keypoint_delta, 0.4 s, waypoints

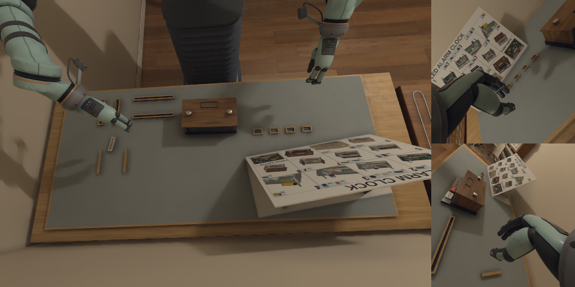R -292 527 208, 5 100 -2, 86 -5 -51, 29, tips 12 19 105, 20 60 105, 6 60 105. L 259 546 360, 0 100 0, 4 0 100, 21, tips 13 -22 105, 20 -56 106, 5 -56 105. Base. Camera 682, -5 96 26, 100 5 0

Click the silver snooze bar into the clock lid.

R422538481494499492495502514t500501499i500500500m500500499 L500500500500500504500500495t500500500i500500500m500501500 B500500500
